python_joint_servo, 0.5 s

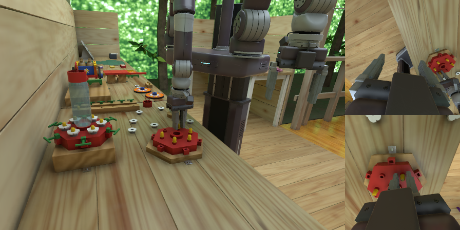R joints -49 35 52 83 -1 10 154, 277 64 67, 0 0 -100, -97 24 0, 22. L joints 53 13 18 125 1 24 -19, 236 424 266, 1 0 -100, 57 -82 0, 94. Torso joints 825. Base. Camera 819 589 405, -64 -67 -37, -73 68 4
right.servo_j([-0.863, 0.612, 0.911, 1.444, -0.019, 0.176, 2.694])
right.gripper.move(0.022)
left.servo_j([0.931, 0.221, 0.313, 2.177, 0.011, 0.420, -0.332])
left.gripper.move(0.094)
torso.move(0.825)
base.move(0.000, 0.000, 0.000)

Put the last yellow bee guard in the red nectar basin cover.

right.servo_j([-0.863, 0.581, 0.908, 1.468, -0.019, 0.186, 2.694])
left.servo_j([0.930, 0.220, 0.313, 2.178, 0.010, 0.420, -0.331])
